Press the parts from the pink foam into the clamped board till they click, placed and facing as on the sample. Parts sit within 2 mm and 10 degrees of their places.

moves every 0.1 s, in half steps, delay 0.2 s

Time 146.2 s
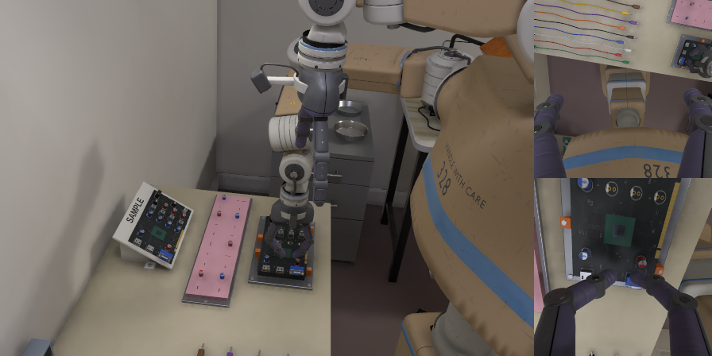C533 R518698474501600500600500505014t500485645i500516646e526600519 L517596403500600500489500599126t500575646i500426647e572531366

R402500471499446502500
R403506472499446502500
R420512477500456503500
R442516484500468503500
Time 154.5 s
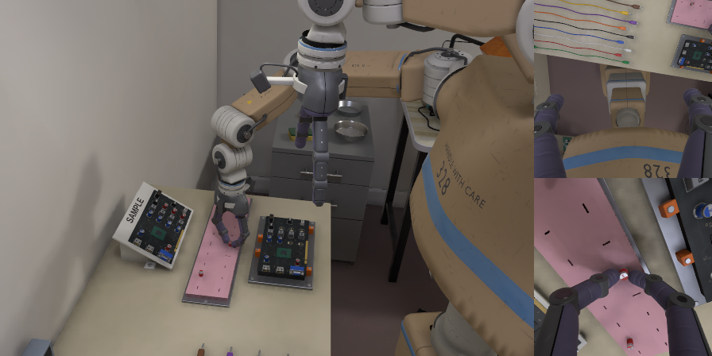C533 R486705493500600500581500441008t500488646i500513646e526606516 L517596403500600500489500599126t500575646i500426647e572531365

Rt500505497i500491496
R503494500
R503476500t500506498i500491497e497482500
R507458500
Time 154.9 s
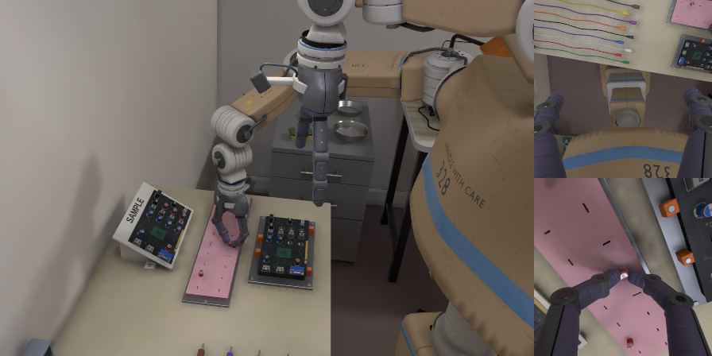C533 R486705493500600500581500441006t500490646i500512646e526606516 L517596403500600500489500599126t500575646i500426647e572531365

R528458509
R556470519
R587482534
R610492543
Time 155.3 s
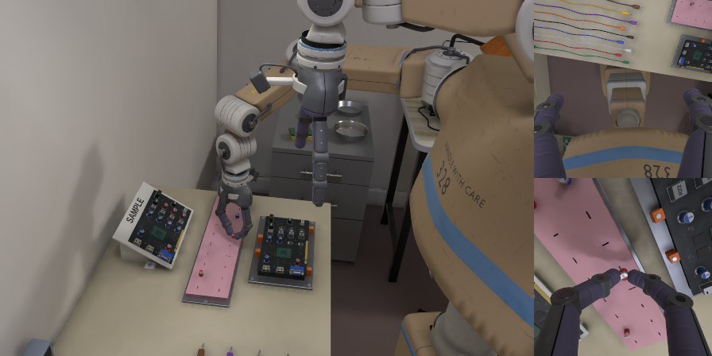C533 R490699495500600500581500441006t500490646i500512646e527601519 L517596403500600500489500599126t500575646i500426647e572531365

R623498550
R622498547
R599498538
R575500527
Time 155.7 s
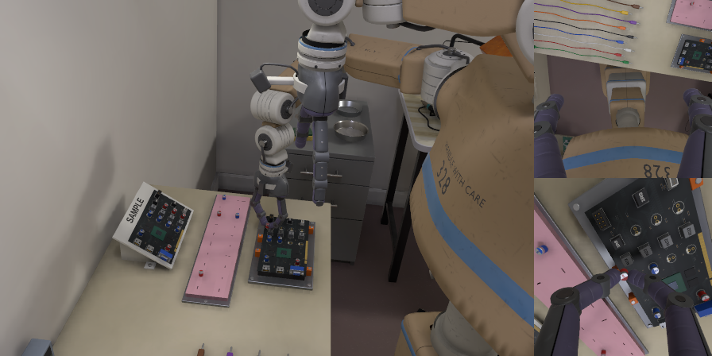C533 R508698503499600500581501441005t500490646i500512646e540600536 L517596403500600500489500599126t500575646i500426647e572531365

R542508514
R515514504
R501514498
R501508498
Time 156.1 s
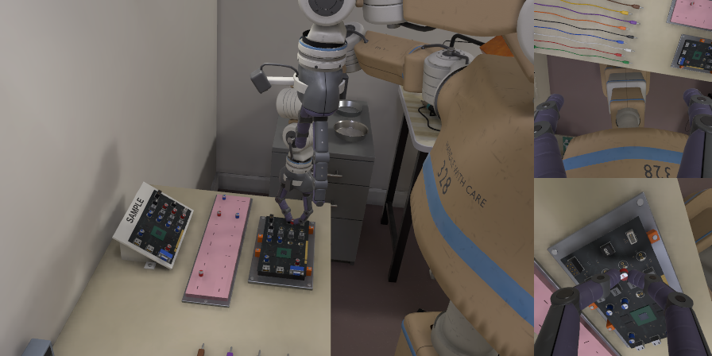C533 R524699509500600500581500441005t500490646i500512646e551600545 L517596403500600500489500599126t500575646i500426647e572531365

R502504497
hold
hold
R501498498
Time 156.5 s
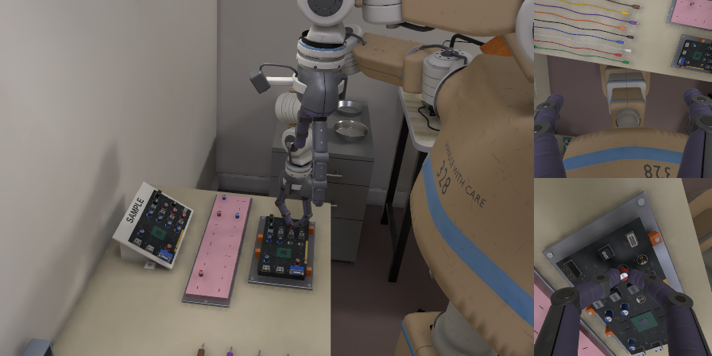C533 R524701509500600500581500441005t500490646i500512646e551601545 L517596403500600500489500599126t500575646i500426647e572531365

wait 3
R503496500t500508497i500488495
R502496501i500487494
hold
R501500498i500487494
R501502498
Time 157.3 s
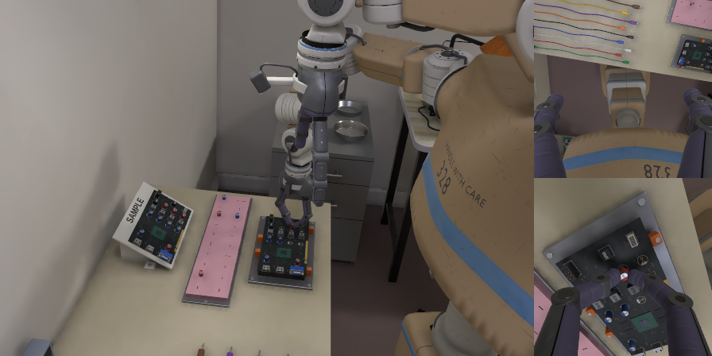C533 R524702509500600500581500441005t500490646i500512646e551601545 L517596403500600500489500599126t500575646i500426647e572531365

R501504498
hold
hold
hold
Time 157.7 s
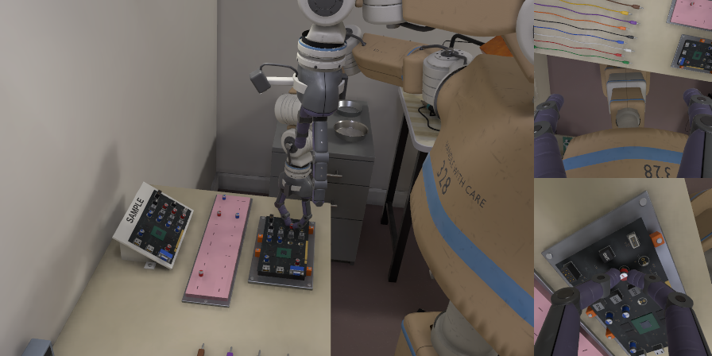C533 R524703509500600500581500441005t500490646i500511646e551602544 L517596403500600500489500599126t500575646i500426647e572531365

R504500498t500515492i500478489
R504504498t500524487i500467480
R501506498t500526484i500463476e492496497
R501508498e490502493
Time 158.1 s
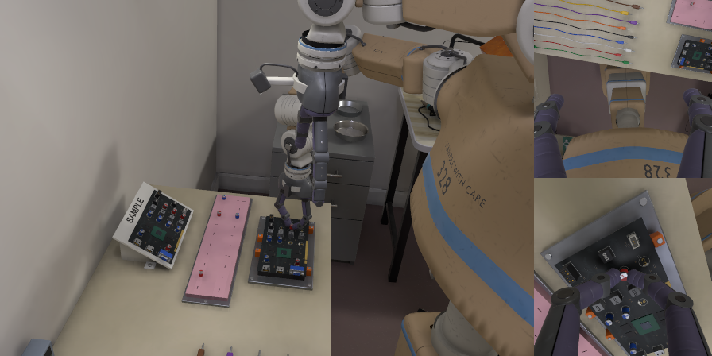C533 R524703509500600500581500441004t500490646i500511646e550602544 L517596403500600500489500599126t500575646i500426647e572531365

R503508500t500525485e494502495
Rt500524486e497502498
hold
hold
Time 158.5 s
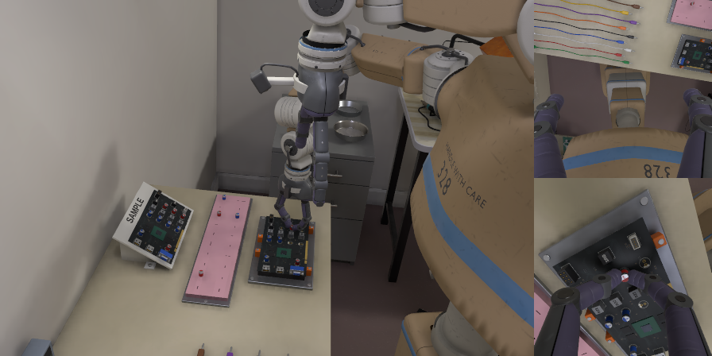C533 R524704509500600500581500441003t500492645i500511645e550601544 L517596403500600500489500599126t500575646i500426647e572531365

R504500498t500513494i500480491
R504494498t500499500i500499500
R503478500t500498500i500502500
R498464499500496500500t500497500i500504500
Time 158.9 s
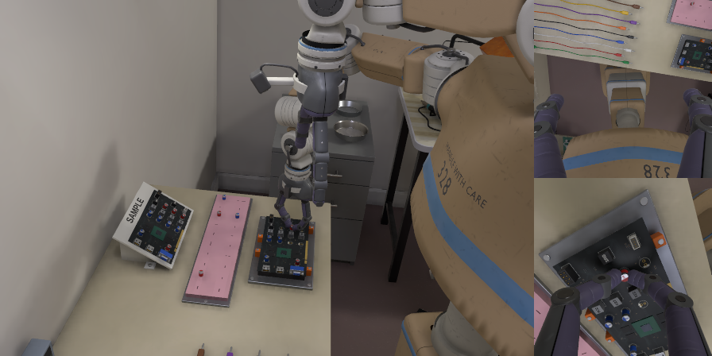C533 R524704509500600500581500441004t500491645i500511646e550601544 L517596403500600500489500599126t500575646i500426647e571531366

R479464504500482500500t500497499i500503499
R457476510500462500500t500495500i500503500
R424488520500438500500t500495501i500502501
R404496528502420501500t500496501i500502501
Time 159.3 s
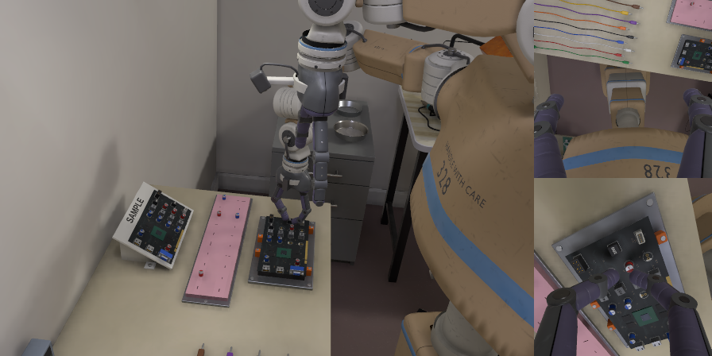C533 R521698510500600499586500448011t500487645i500515646e550599545 L517596403500600500489500599126t500575646i500426647e572531365

R390496530502410501500
R389496531502406501500
R391500531502408501500
R394506530500410503500
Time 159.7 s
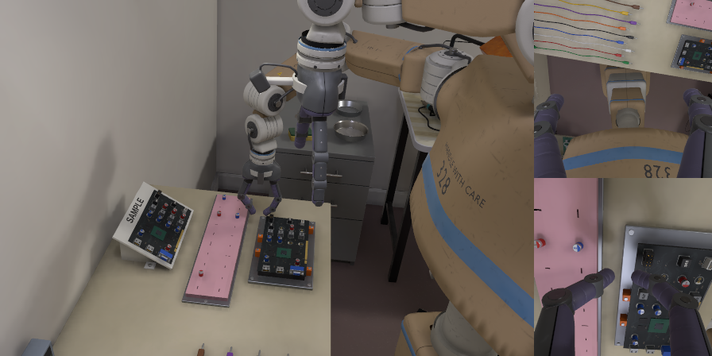C533 R503698515501600499600499495017t500483646i500517646e542598538 L517596403500600500489500599126t500575646i500426647e572531365

R411510525500426503500
R434514518500444503500
R466510509503468502500
hold
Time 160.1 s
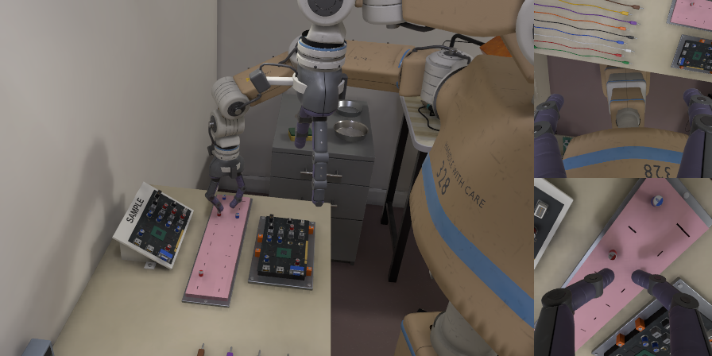C533 R482700521501600499586500552018t500482646i500517646e529600523 L517596403500600500489500599126t500575646i500426647e572531365

hold
hold
hold
hold
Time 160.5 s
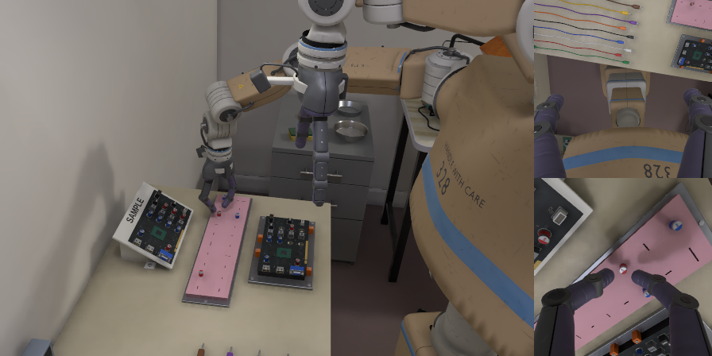C533 R477701523500600500577500563018t500482646i500517646e525603516 L517596403500600500489500599126t500575646i500426647e572531365

hold
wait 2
R507506498
R507514498
R505516496
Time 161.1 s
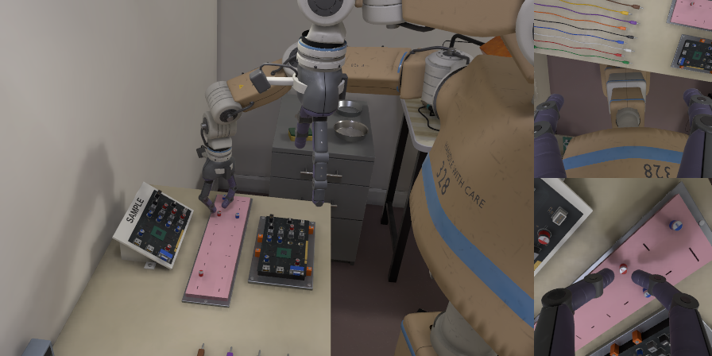C533 R477701523500600500577500563018t500482646i500517646e525603516 L517596403500600500489500599126t500575646i500426647e572531365

R504510498t500505500i500495500
R504504498
Rt500505500
R504496498t500505500i500495500
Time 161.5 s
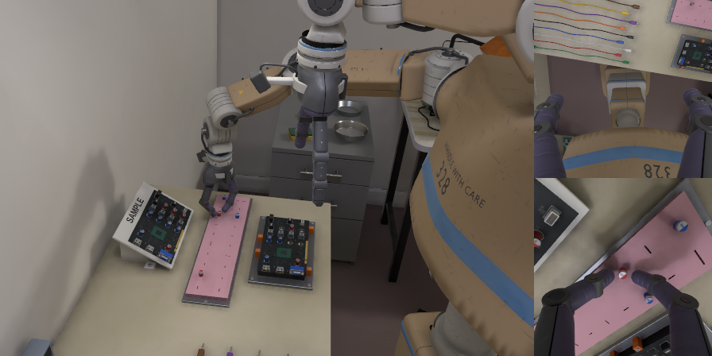C533 R478705523500600500578499563016t500483646i500516646e525605515 L517596403500600500489500599126t500575646i500426647e572531365

Rt500505500i500495500
Rt500501499i500498499
Rt500504498i500493497
Rt500505497i500491496
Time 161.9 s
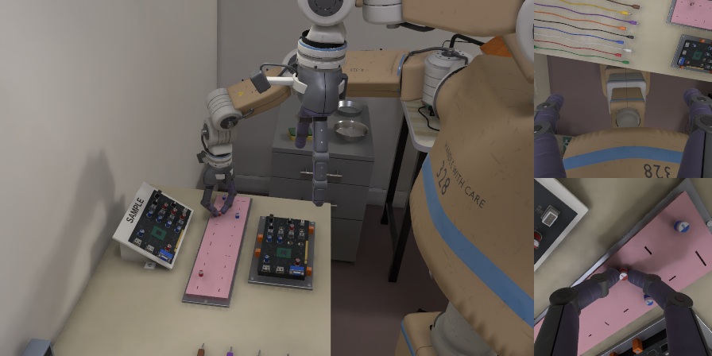C533 R477705523500600500577500563007t500489647i500512647e525606515 L517596403500600500489500599126t500575646i500426647e572531365

R504492498t500507497i500491496
R505476496
R510458497500504500500t500506498
R532458491500522500500
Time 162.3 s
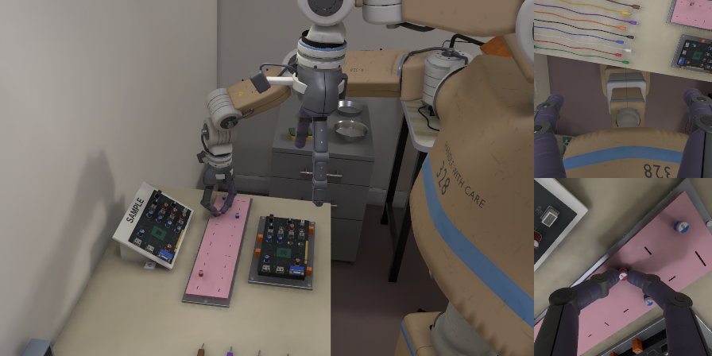C533 R477705523500600500577500563006t500489646i500511646e525606515 L517596403500600500489500599126t500575646i500426647e572531365

R559470482498546499500
R593482473500576500500
R617492468500596500500
R629496465500606500500
